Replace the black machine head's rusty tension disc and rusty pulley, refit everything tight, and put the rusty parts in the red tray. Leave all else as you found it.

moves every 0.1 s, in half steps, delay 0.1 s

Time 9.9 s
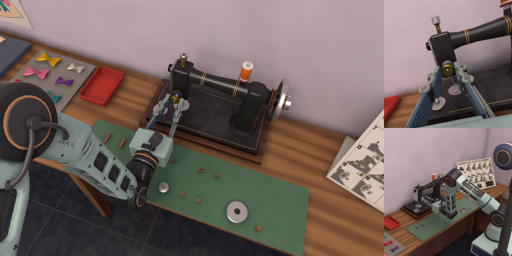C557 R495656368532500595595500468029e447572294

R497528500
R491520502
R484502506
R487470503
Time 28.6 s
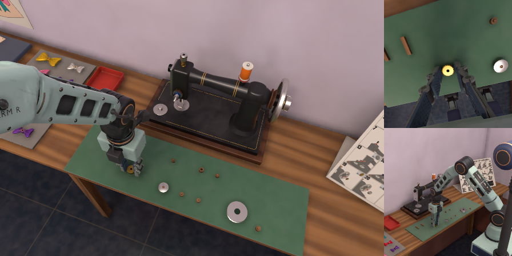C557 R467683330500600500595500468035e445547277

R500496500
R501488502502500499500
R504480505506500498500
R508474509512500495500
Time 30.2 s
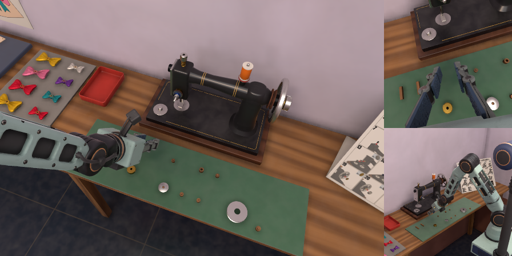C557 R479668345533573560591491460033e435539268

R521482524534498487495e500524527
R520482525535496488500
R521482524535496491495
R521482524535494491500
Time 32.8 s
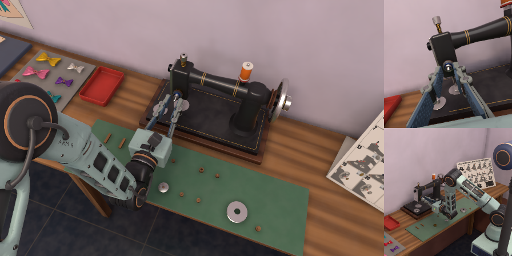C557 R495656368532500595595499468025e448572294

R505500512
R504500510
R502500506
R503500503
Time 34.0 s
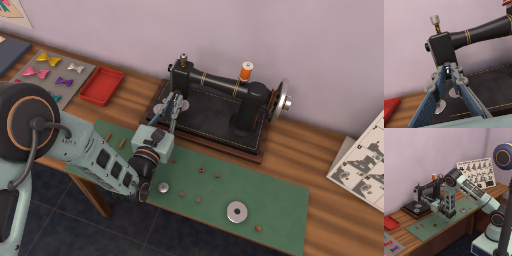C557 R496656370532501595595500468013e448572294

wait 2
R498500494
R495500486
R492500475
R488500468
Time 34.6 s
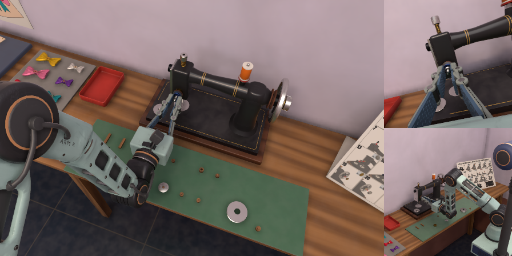C557 R495656367532501595595501468013e448571293

R486502462497500500500
R484506461491502502500
R484510466483502504500
R482512473476504505500e475452474
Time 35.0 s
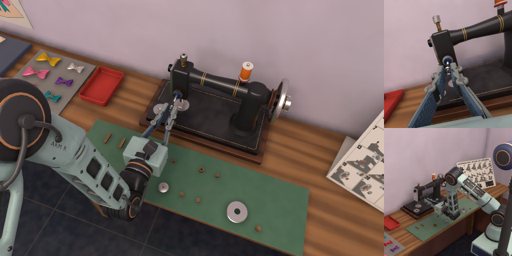C557 R491657359533508594594500467013e446566291

R482516479470504508500e473442466
R481520482464504510500
R483520483464506510500
R481520485462506512500
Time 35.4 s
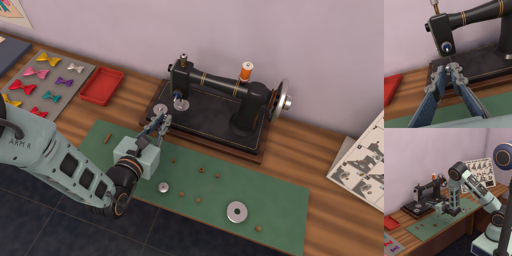C557 R487661355535533588593498464013e441553283

R481520485461504510500
R481518482461504510500
R481518482462504512500
R480520483462504512500
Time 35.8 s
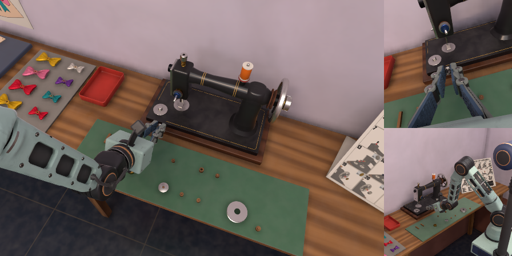C557 R483665351534559574592495462013e438543273

R480520483462502512500
R480518483464502513500
R480520483465500515500
R480520483466498516500
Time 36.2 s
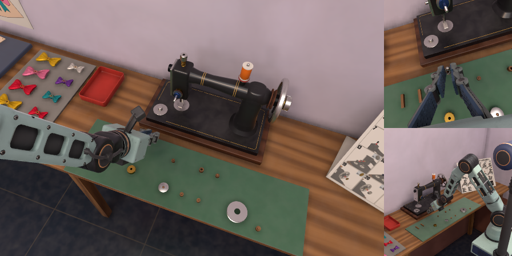C557 R479669348528579554592493462013e438539268

R481518482465498517500
R481518482465498517500
R480518483465498517500
R480518483465496517500
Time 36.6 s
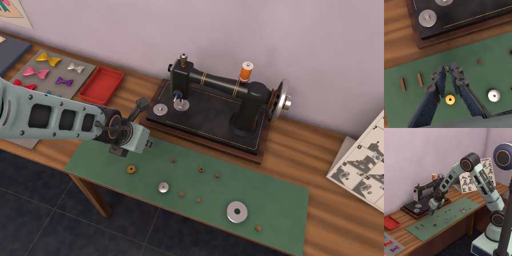C557 R475673344516594532594496465013e444540269

R479518482465496517500
R480518483466498516500
R484522485472498514500
R488526486478500511500
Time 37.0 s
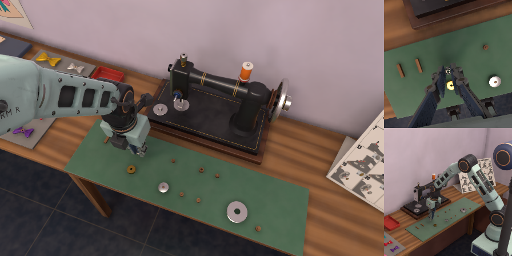C557 R471677340504600507595498468013e449546275

R491526492485500507500
R495524497491500505500
R499518498
R502514499
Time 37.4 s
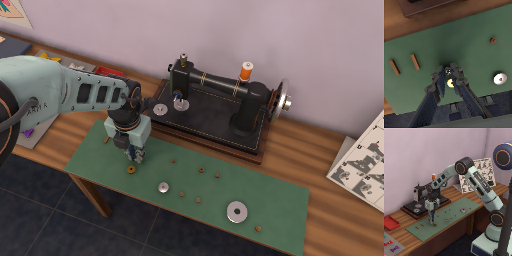C557 R470683339500600499595500468013e451551279

R500506500
hold
hold
hold
R500500500500500500514
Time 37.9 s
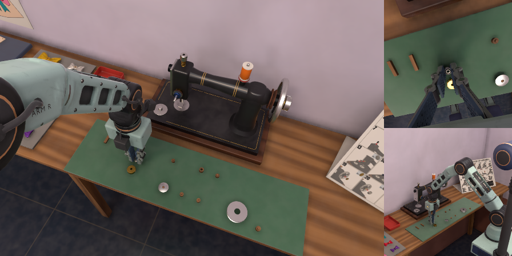C557 R470683339500600500595500468013e451551280

R500500500500500500510
hold
hold
R500496500
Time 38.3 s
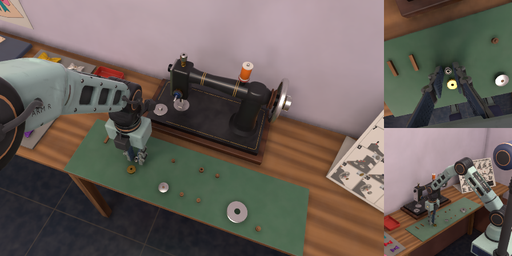C557 R470683339500600500595500468024e451551280

R501488502502500499500
R503478503506500498500
R507472505512500495500
R511472509518500493500
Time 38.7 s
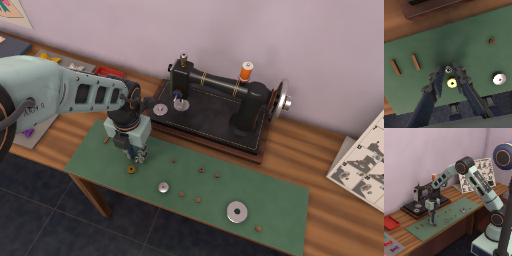C557 R470679340502600505595500468024e450548277

R515474514525500492500
R517478517530500489504
R519480518534502487500
R519482518534502487500
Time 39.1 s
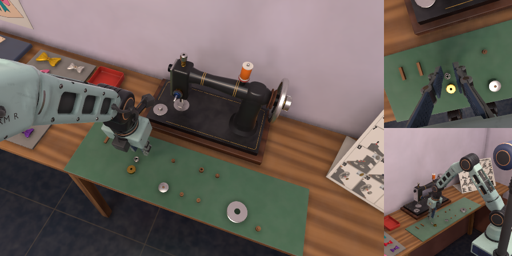C557 R474674343510596526594499467028e448541270

R519484518534500487497
R519484518534500487500
R519482518534500487500
R520482520534502487500
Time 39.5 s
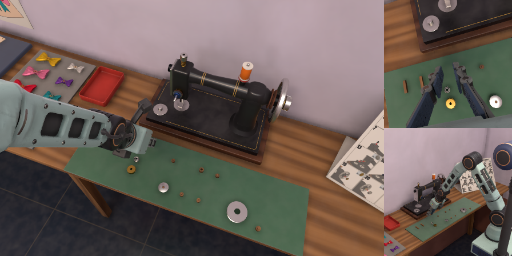C557 R478670347519585549594498467025e447538266

R521482518535502488500
R519484518535500488500
R520484517535500488500
R519482518535500488504
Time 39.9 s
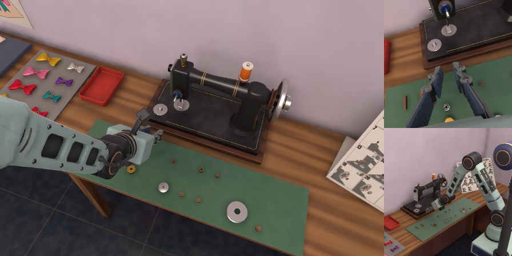C557 R482666351527567570594498465025e449540268

R519482518535498488500
R519482518535498488500
R519482518535498488500
R519482518535498488500
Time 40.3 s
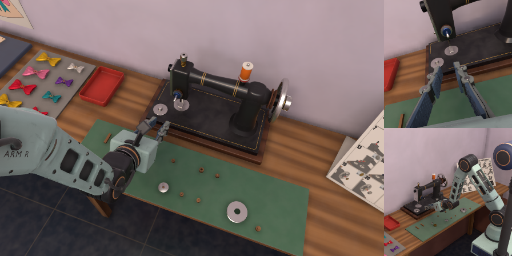C557 R486662355531544584594499466029e452547276

R519480518536500490500
R519480518536500490500
R519482518535498488503
R518484521530498489500
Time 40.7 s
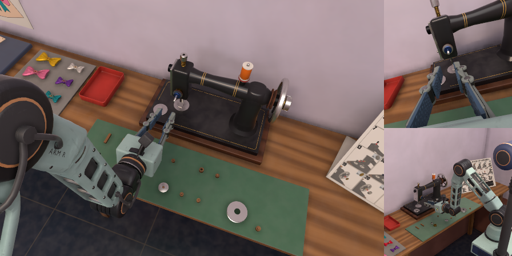C557 R490658359532518593594500467031e456559285

R518486527527498492496
R516490531522500494500
R515494532513500497500
R511496528507500496500
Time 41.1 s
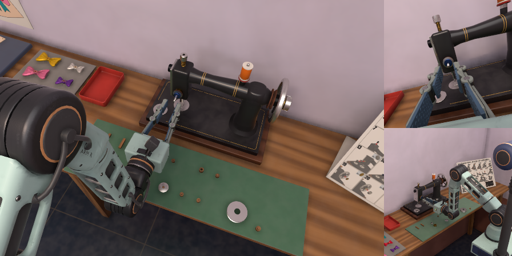C557 R494656365532502595595500468027e459568290

R509500519
R505500512500500500500
hold
hold
